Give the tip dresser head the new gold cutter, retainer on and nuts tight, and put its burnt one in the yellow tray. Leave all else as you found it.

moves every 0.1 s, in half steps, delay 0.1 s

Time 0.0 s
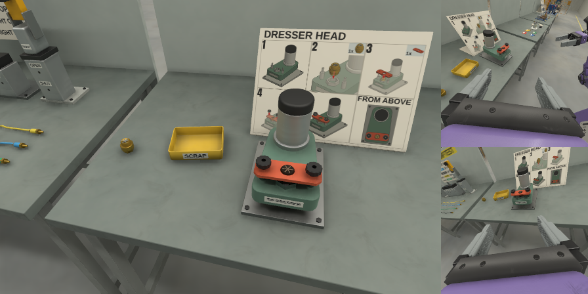C541 R529572256488538592599511508094e516624171 L420555309591538514514505401094e292563287

hold
B504500503
B515500509
B530500519
B544501528
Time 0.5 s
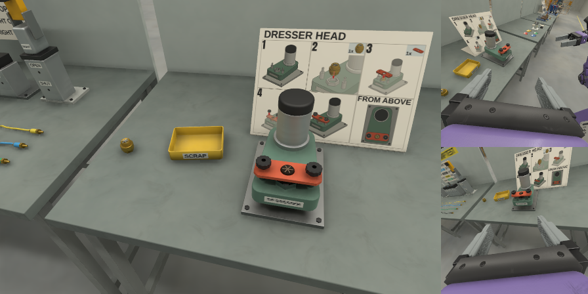C541 R529572261487538592599511510094e517624174 L419554312591538516515506401094e292563289

R502504513 L502506513 B554502535
B560502538
B562502537
B560502536
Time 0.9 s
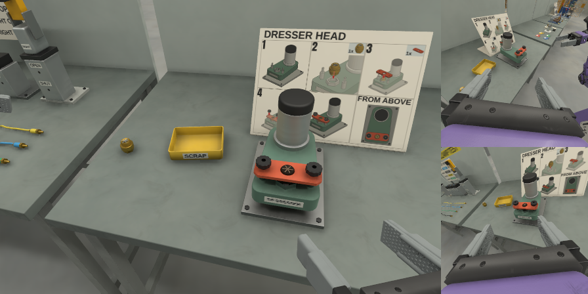C541 R530572302476538589597511521094e528624215 L415555340589538526526505404094e291563302

R500500500 B553502533
B542501526
B528501517
R500496490 L500496490 B513500507
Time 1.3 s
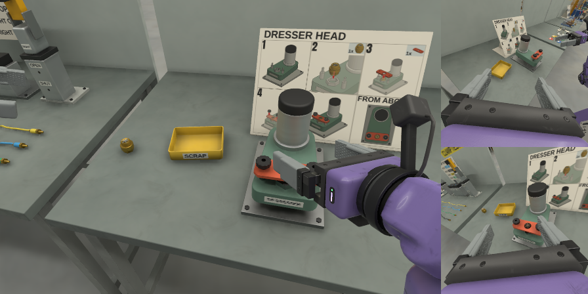C541 R528573331469539587595511529094e533624243 L411556360586539533534505406094e290563311

hold
L502496492
hold
hold
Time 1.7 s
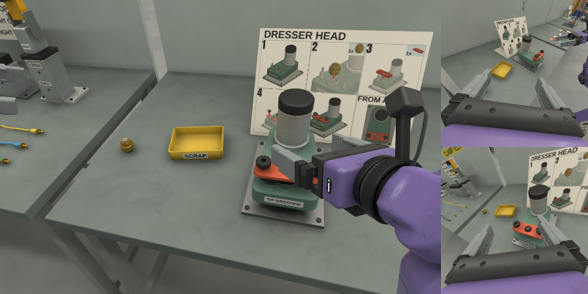C541 R528572330469538587595511529094e533624244 L411555359586538533534505406094e290563311

hold
hold
hold
R502502502492506509500
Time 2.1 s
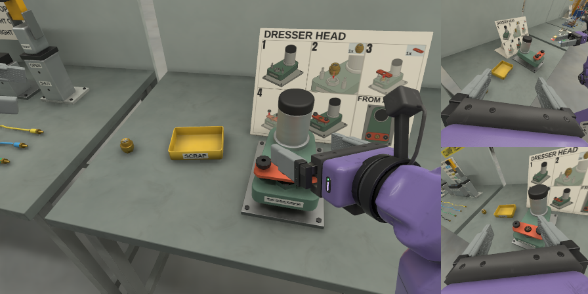C541 R528572330469538587595511529094e533624244 L411555359586538533534505406094e290563311

R503506507482512521460
R506512511466524540460
R509516514454536556460
R513520517444546566480
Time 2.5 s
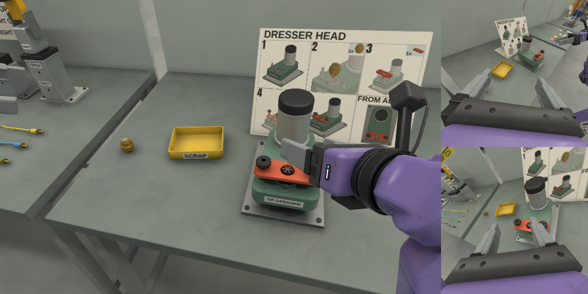C541 R529574331470546584594530517054e535622244 L411555359586538533534505406094e290563311

R513520519442554568500
R513520519440560566500
R513520519441564564500
R513520517441570560500
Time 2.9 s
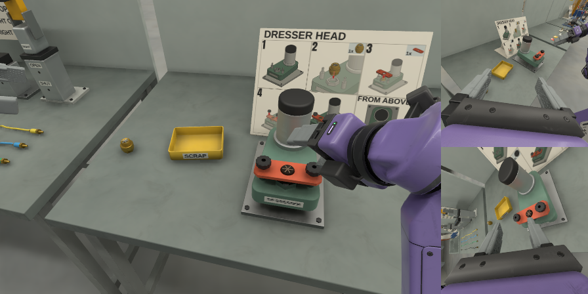C541 R531577335474563573571564470046e539611245 L411555359586538533534505406094e290563311

R513520517444574556500
R513518517445578550500
R515518517448580549500
R515518515449584543500
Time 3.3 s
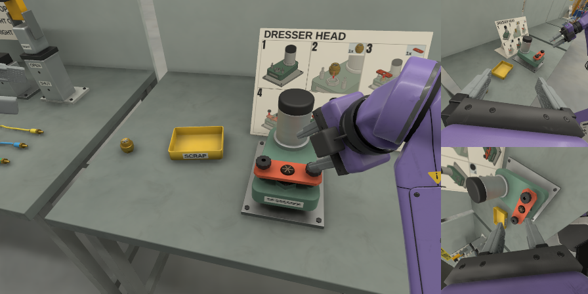C541 R534581338480579558522561424044e542599247 L411555359586538533534505406094e290563311

R513518515449588539500
R513518515453592533500
R513516517453594530500e496432530
R513516517457596524500
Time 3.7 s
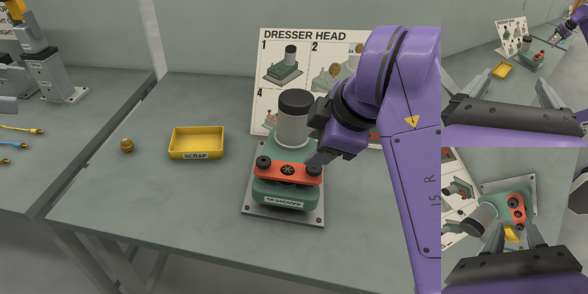C541 R537585341487592537455528415044e542581251 L411555359586538533534505406094e290563311

R513516517457596520500
R513516517460598515500
R513516515461600511500
R513516515464598505500
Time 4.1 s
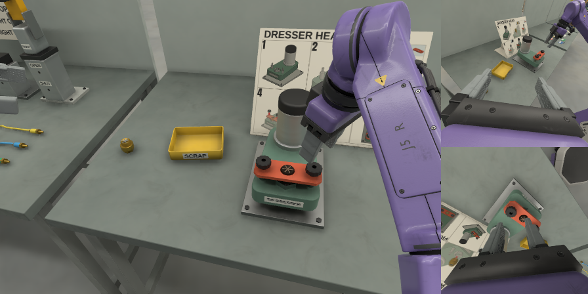C541 R539587344493598520415505448044e541573258 L411555359586538533534505406094e290563311

R514518513467592500500
R510522510476570497500
R507528505483548495500
R504528503493524496500
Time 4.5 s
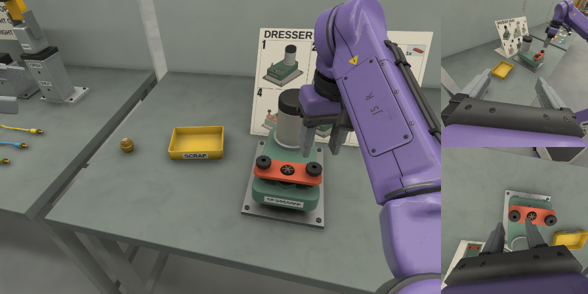C541 R541591346499600502400499498044e538566266 L411555359586538533534505406094e290563311

R502522500
R500512500500502500500
hold
hold
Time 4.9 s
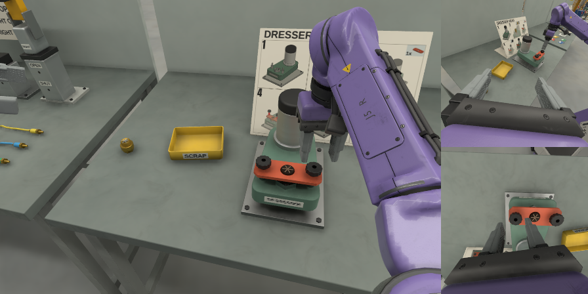C541 R541595347500600500400500506044e538567267 L411555359586538533534505406094e290563311

hold
R500500500
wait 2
R498508500500506500500
R498520500500512500500
R498536498500522500500
R498544498500528500500
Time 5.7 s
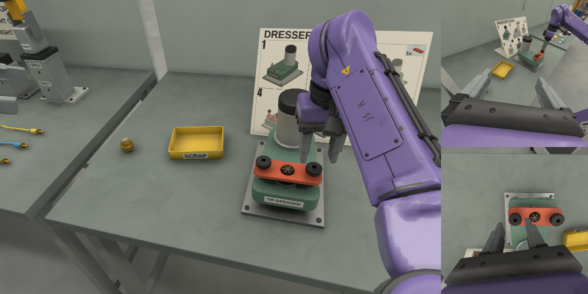C541 R541596347500600500400500509044e539567267 L411555359586538533534505406094e290563311

R496542497500526500500
R496532497500520500500
R498516500502512500500
R498506500502506500460
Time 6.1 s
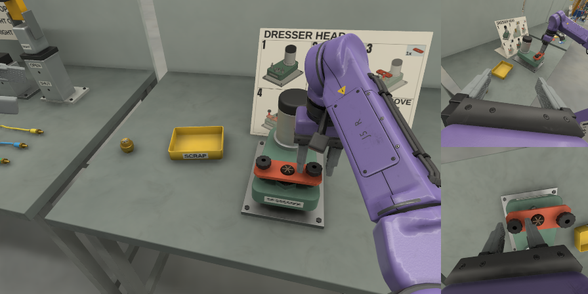C541 R541604346500600500403500524044e540572266 L411555359586538533534505406094e290563311

R500500500500500500460
R500500500500500500469
hold
R500500500500492500500
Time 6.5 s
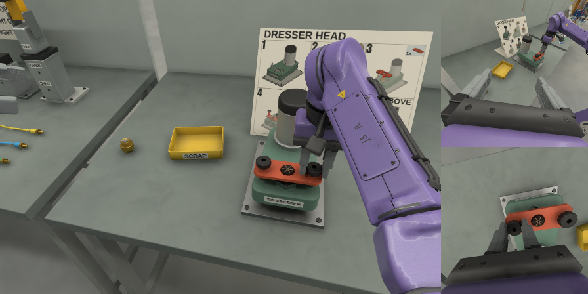C541 R541604346500600500404500527031e540572265 L411555359586538533534505406094e290563311

R500500500500450500500
R500500500500402500500
R500500500500368500500
R500500500500360500500
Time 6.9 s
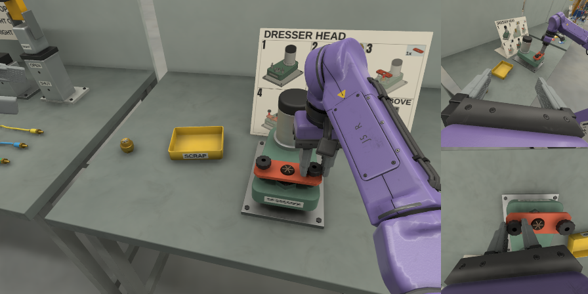C541 R541604346500600500401500489031e540572265 L411555359586538533534505406094e290563311

R500500500500358500500
R500500500500358500500e502504502
R500500500500358500500
R500500500500358500500
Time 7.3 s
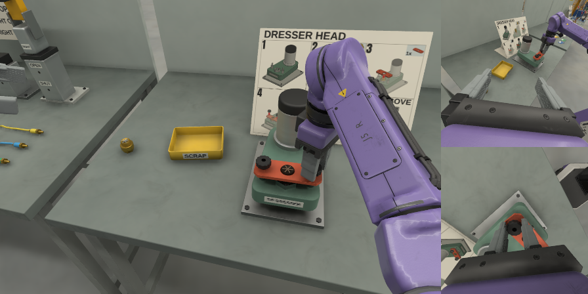C541 R541604346500600500447500415031e540572265 L411555359586538533534505406094e290563311

R500500500500358500500
R500500500500358498500e500500500
R500500500500358498500
R500500500500358500500e500504500
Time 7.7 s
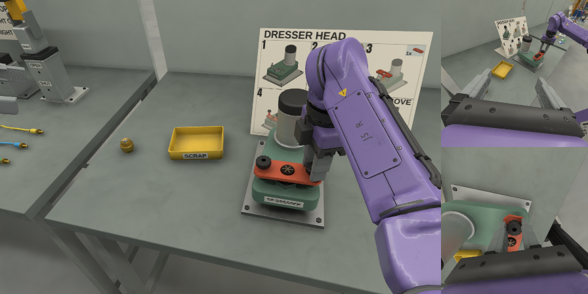C541 R541604346500600500533500406031e540571265 L411555359586538533534505406094e290563311

R500500500500358500500
R500500500500358500500
R500500500500358500500e502506502
R500500500500358500500
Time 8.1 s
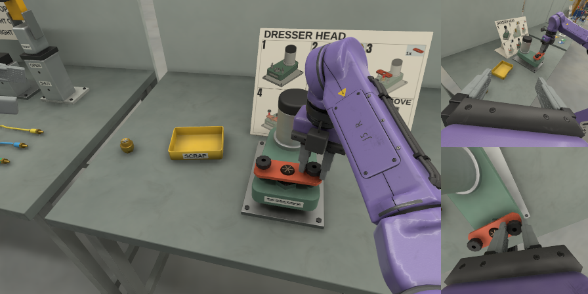C541 R541604346500600500590500457031e540571265 L411555359586538533534505406094e290563311

R500500500500358500500
R500500500500358500500
R500500500500358500500
R500500500500358500500e500500498
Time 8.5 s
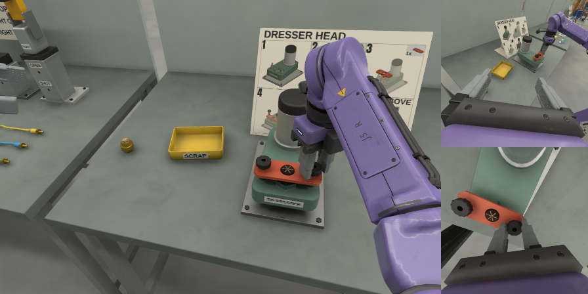C541 R541604346500600500590500544031e540571265 L411555359586538533534505406094e290563311

R500500500500358500500
R500500500500358500500e502508500
R500500500500358500500
R500500500500366500500
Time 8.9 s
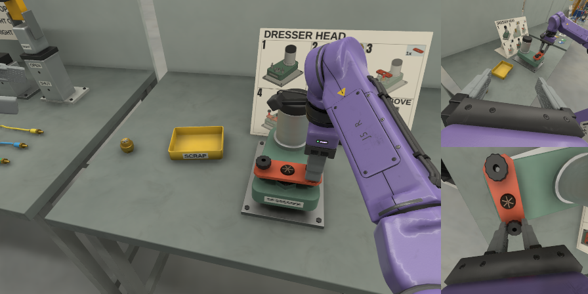C541 R541604346500600500511500599031e540571265 L411555359586538533534505406094e290563311

R500500500500408500500
R500500500500456500500
hold
hold
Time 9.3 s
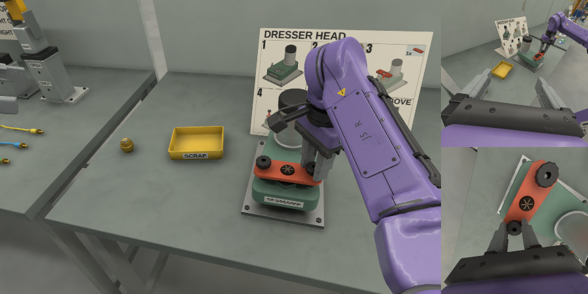C541 R541604346500600500460500592031e540571265 L411555359586538533534505406094e290563311

hold
R500500500500550500514
R500500500500600500510
R500500500500634500500
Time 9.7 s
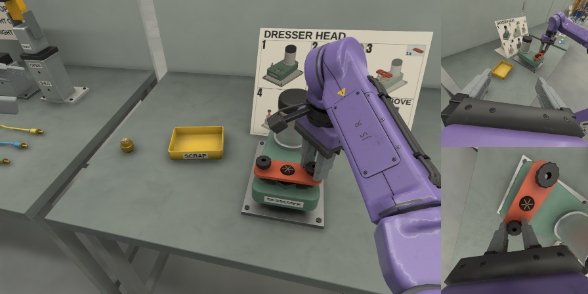C541 R541604346500600500466500594031e540571265 L411555359586538533534505406094e290563311

R500500500500640500500
R500500500502642500500
R500500500502642500500
R500500500500642500500
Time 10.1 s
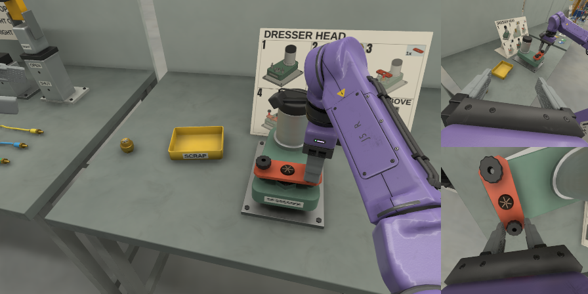C541 R541604346500600500550500587041e540572266 L411555359586538533534505406094e290563311

R498500500500642500500
R500500500500642500500
R500500500500642500500
R500500500500642500500
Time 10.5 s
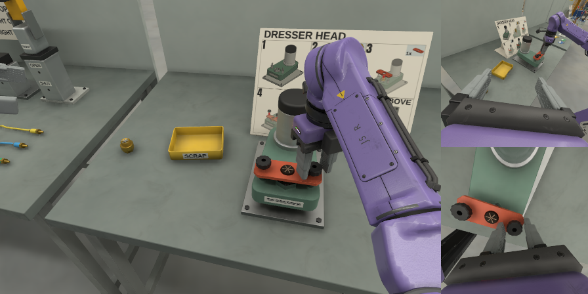C541 R541604346500600500600500503041e541574266 L411555359586538533534505406094e290563311

R500500500500642500500
R498500500500642500500
R500500498500642500500e500500498
R500500500500642500500
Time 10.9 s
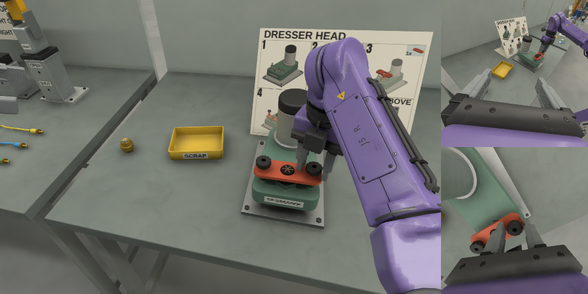C541 R541604346500600500565500424041e541575266 L411555359586538533534505406094e290563311

R500500500500642500500
R500500500500642500500e500498502
R500500500500642500500
R500498500500640500500
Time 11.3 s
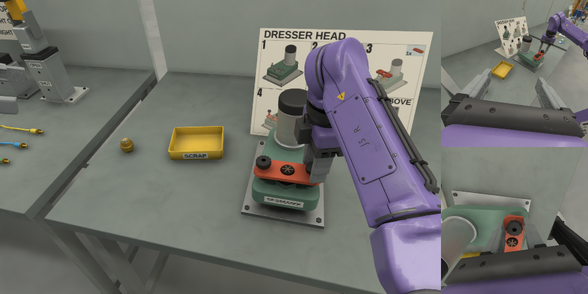C541 R541604346500600500491500400041e541575266 L411555359586538533534505406094e290563311

R498500500500642500500e500498502
R500500500500642500500
R500500500500642500500
R500500500500642500500e500500500
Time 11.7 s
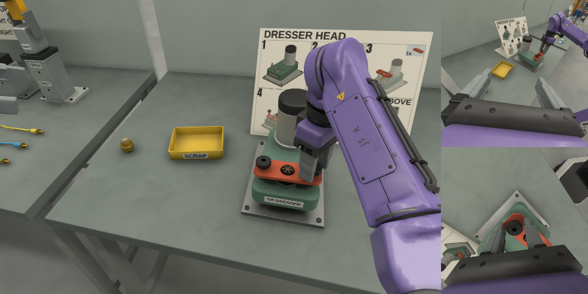C541 R541604346500600500411500454041e541575266 L411555359586538533534505406094e290563311

R500500500500634502500
R500500500500592500500
R498500500500536500486
R498500500500460500500
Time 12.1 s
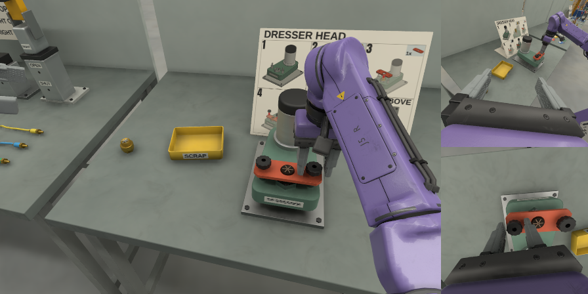C541 R541604346500600500402500522041e541575267 L411555359586538533534505406094e290563311

R500498500500402500500
R500498500500368500500
R500498500500360500494
R500498500500358500500
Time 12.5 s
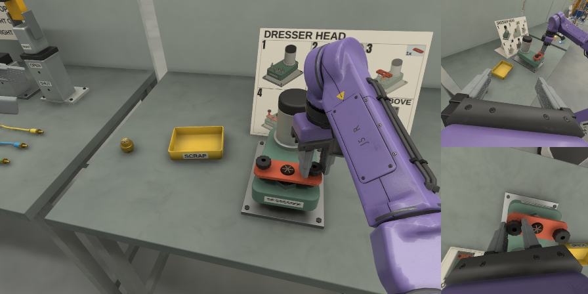C541 R541604346500600500406500467031e541574266 L411555359586538533534505406094e290563311

R500498500500358500500
R500498500500358500500
R500498500500358500500
R500498500500358500500
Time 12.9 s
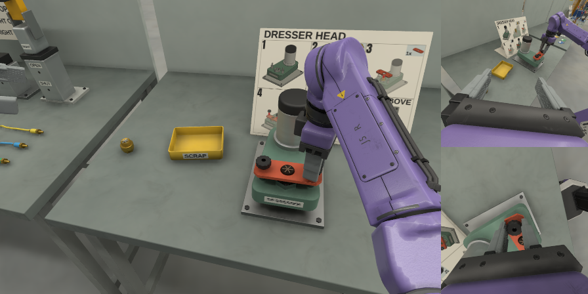C541 R541604346500600500467500406031e540573266 L411555359586538533534505406094e290563311

R500498500500358500500
R500498500500358500500
R500498500500358500500
R500498500500358500500
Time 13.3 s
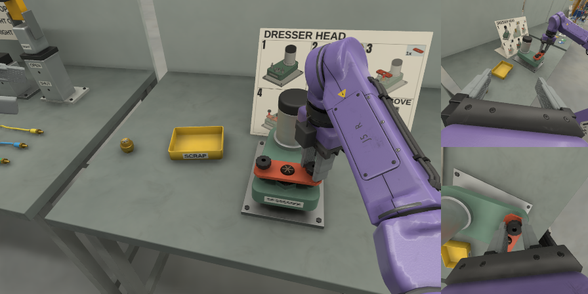C541 R541604346500600500543500410031e540572265 L411555359586538533534505406094e290563311

R500498500500358500500
R500498500500358500500e500502500
R500498500500358500500
R500498500500358500500
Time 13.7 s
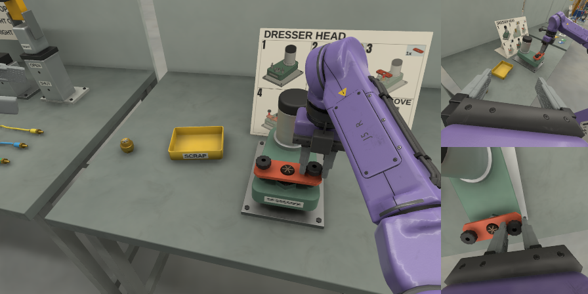C541 R541604346500600500598500478031e540571265 L411555359586538533534505406094e290563311

R500498500500358500500
R500498500500358500500e500502500
R500498500500358500500
R500498500500358500500
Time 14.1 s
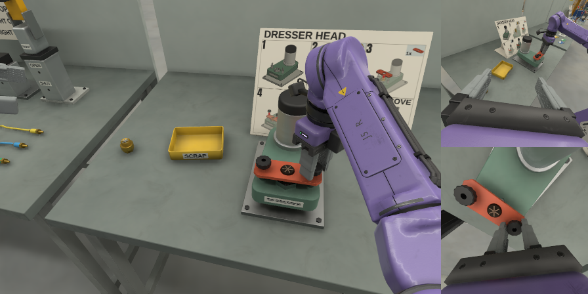C541 R541604346500600500570500571031e540571265 L411555359586538533534505406094e290563311

R500498500500358500500e502506502
R500498500500358500500
R500498500500366500500
R500498500500408500500
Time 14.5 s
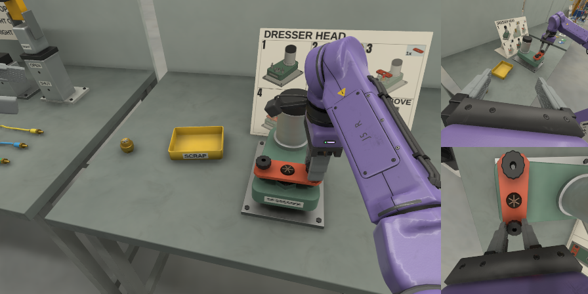C541 R541604346500600500488500599031e540571265 L411555359586538533534505406094e290563311

R500498500500456500500
hold
hold
hold
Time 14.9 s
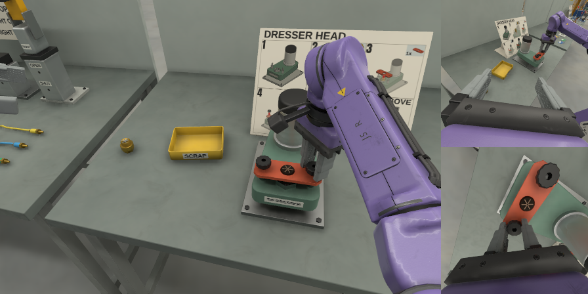C541 R541604346500600500460500592031e540571265 L411555359586538533534505406094e290563311

hold
hold
hold
R500496498
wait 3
R500496500500550500515
R500496500500600500510
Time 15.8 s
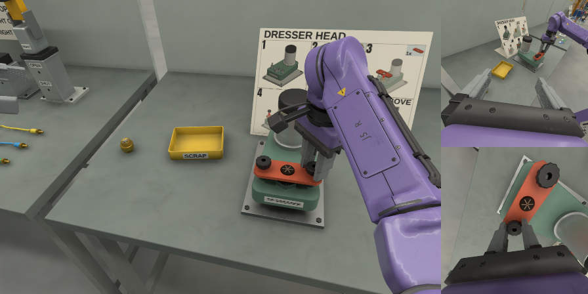C541 R541604346500600500461500592032e540571265 L411555359586538533534505406094e290563311

R500498500500634500500
R500500500502640500500
R500502500500642500500
R498500498500642500500
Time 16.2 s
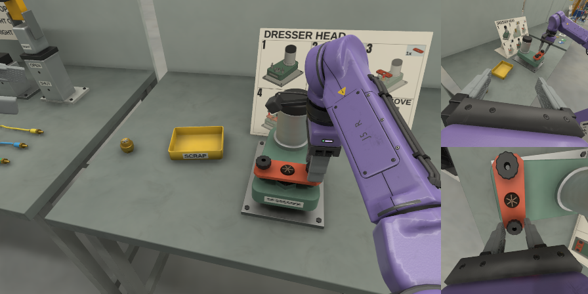C541 R541603346500600500529500596041e540572266 L411555359586538533534505406094e290563311

R498500500500642500500
R500500500500642500500
R500500500500642500500
R500500500500642500500
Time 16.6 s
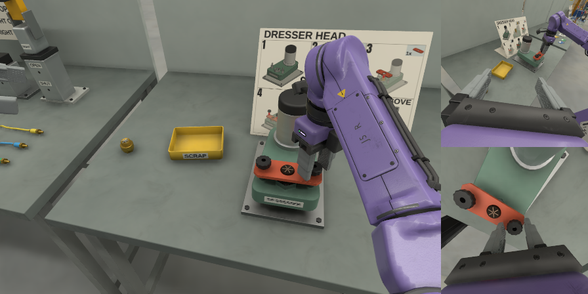C541 R541603346500600500593500536041e541574266 L411555359586538533534505406094e290563311

R500500500500642500500
R500500500500642500500
R500500500500642500500e500500498
R500500500500642500500
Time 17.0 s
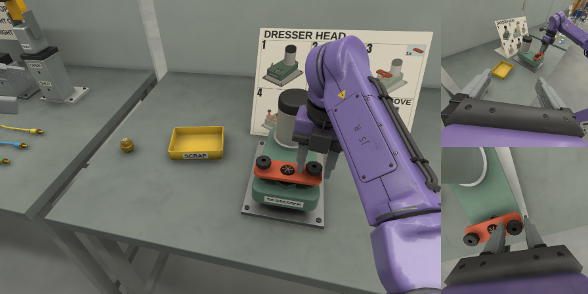C541 R541604346500600500580500440041e541575267 L411555359586538533534505406094e290563311

R500500500500642500500
R500500500500642500500e500500500
R500500500500642500500
R498500500500640500500
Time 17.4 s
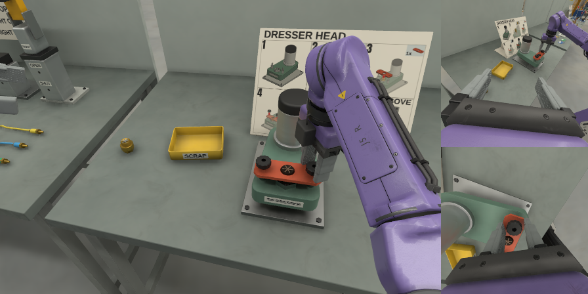C541 R541604346500600500503500400041e541575266 L411555359586538533534505406094e290563311

R498500500500642500500e500498502
R500500500500642500500
R500498500500642500500e498494498
R500500500500642502500
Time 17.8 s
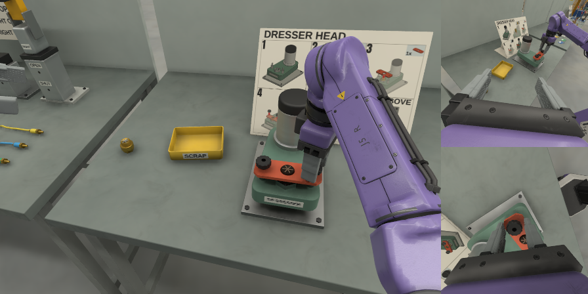C541 R541604346500600501431500427041e541575266 L411555359586538533534505406094e290563311

R500500500500642502500
R500500500500634502500
R500500500500592500500
R500500500500536500485
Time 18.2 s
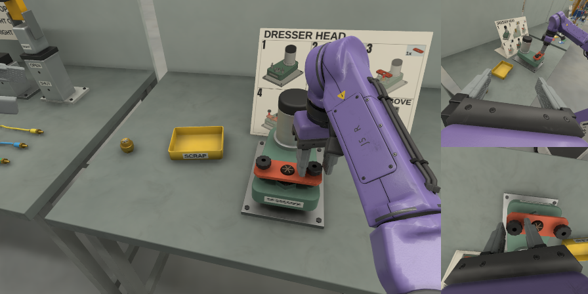C541 R541604346500600500400500508041e541576267 L411555359586538533534505406094e290563311

R500500498500460500500
R500498498500402500500
R500498500500368500500
R500498500500360500500
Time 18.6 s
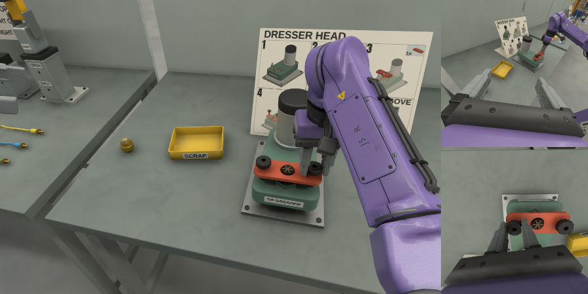C541 R541604346500600500401500489031e541575266 L411555359586538533534505406094e290563311

R500498500500358500495
R500498500500358500500
R500498498500358498500
R500498498500358498500
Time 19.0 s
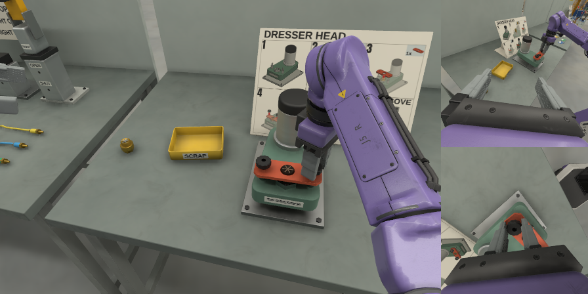C541 R541604346499600500438500422030e541574266 L411555359586538533534505406094e290563311

R500498498500358500500
R500498500500358500500
R500498500500358500500
R500498500500358500500
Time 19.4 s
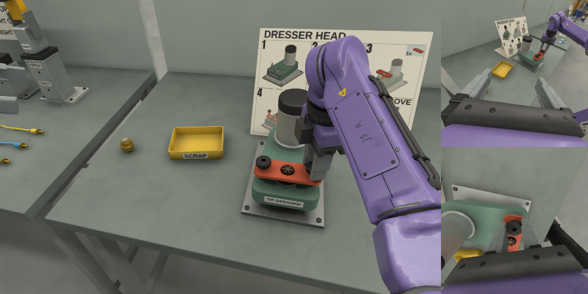C541 R541604346500600500522500403030e540572266 L411555359586538533534505406094e290563311

R500498498500358500500
R500498498500358500500
R500498498500358500500
R500498498500358500500e500502498
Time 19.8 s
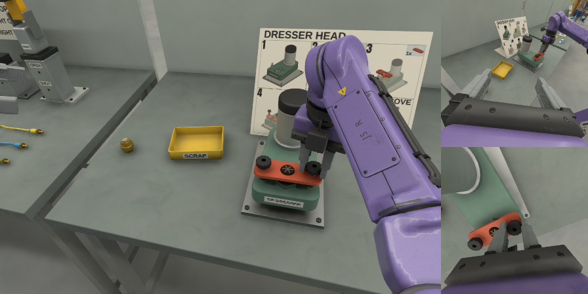C541 R541604346500600500595500467030e540570265 L411555359586538533534505406094e290563311

R500498500500358500500
R500498500500358500500
R500498500500358500500e500502500
R500498498500358500500
